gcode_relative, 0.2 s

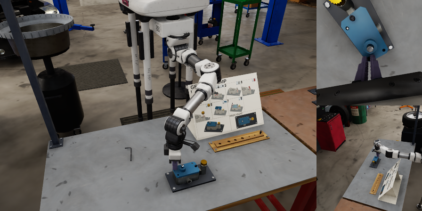R 807 -296 80, 0 1 -100, 90 -43 -1, 8. Base. Camera 1452 -618 872, -78 31 -55, 39 92 -3

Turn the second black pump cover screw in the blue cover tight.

G91 G1 X0.0 Y-0.1 Z0.5 A0.0 B0.1 C-14.1 S0.0
